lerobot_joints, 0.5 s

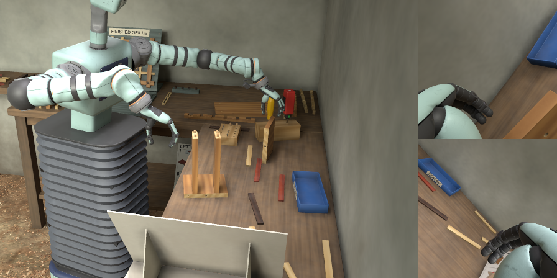R joints 65 95 -44 100 116 -73 31, 523 -391 323, 0 0 -100, 97 26 0, 45, tips 13 10 104, 18 68 106, 4 68 105. L joints 67 58 -47 80 77 -80 64, 650 301 193, 0 0 -100, -99 -10 0, 47, tips 13 -10 105, 17 -69 105, 3 -69 105. Torso joints 240. Base. Camera 1132 -1480 893, -36 84 -41, 92 40 2
{"right_j1.pos": 64.8, "right_j2.pos": 94.9, "right_j3.pos": -43.9, "right_j4.pos": 100.0, "right_j5.pos": 115.7, "right_j6.pos": -72.9, "right_j7.pos": 31.1, "right_grip.pos": 55, "right_thumb_x.pos": 12.9, "right_thumb_y.pos": 10.4, "right_thumb_z.pos": 104.3, "right_index_x.pos": 17.9, "right_index_y.pos": 67.8, "right_index_z.pos": 105.6, "right_middle_x.pos": 3.7, "right_middle_y.pos": 67.6, "right_middle_z.pos": 105.4, "left_j1.pos": 66.6, "left_j2.pos": 57.9, "left_j3.pos": -47.4, "left_j4.pos": 80.3, "left_j5.pos": 77.2, "left_j6.pos": -80.5, "left_j7.pos": 64.4, "left_grip.pos": 58, "left_thumb_x.pos": 13.0, "left_thumb_y.pos": -9.5, "left_thumb_z.pos": 104.8, "left_index_x.pos": 17.4, "left_index_y.pos": -68.7, "left_index_z.pos": 105.2, "left_middle_x.pos": 3.2, "left_middle_y.pos": -68.8, "left_middle_z.pos": 105.1, "t1.pos": 240.5, "forward.pos": 0.0, "left.pos": 0.0, "turn_left.pos": 0.0}

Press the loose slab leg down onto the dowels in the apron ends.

{"right_j1.pos": 64.8, "right_j2.pos": 94.9, "right_j3.pos": -43.9, "right_j4.pos": 100.0, "right_j5.pos": 115.7, "right_j6.pos": -72.9, "right_j7.pos": 31.0, "right_grip.pos": 55, "right_thumb_x.pos": 12.9, "right_thumb_y.pos": 10.4, "right_thumb_z.pos": 104.2, "right_index_x.pos": 17.9, "right_index_y.pos": 67.9, "right_index_z.pos": 105.6, "right_middle_x.pos": 3.7, "right_middle_y.pos": 67.6, "right_middle_z.pos": 105.4, "left_j1.pos": 61.8, "left_j2.pos": 55.6, "left_j3.pos": -48.4, "left_j4.pos": 78.8, "left_j5.pos": 71.0, "left_j6.pos": -74.1, "left_j7.pos": 63.4, "left_grip.pos": 58, "left_thumb_x.pos": 12.8, "left_thumb_y.pos": -9.2, "left_thumb_z.pos": 104.5, "left_index_x.pos": 17.3, "left_index_y.pos": -68.9, "left_index_z.pos": 105.2, "left_middle_x.pos": 3.3, "left_middle_y.pos": -68.9, "left_middle_z.pos": 105.1, "t1.pos": 240.5, "forward.pos": -0.1, "left.pos": -0.2, "turn_left.pos": 0.0}
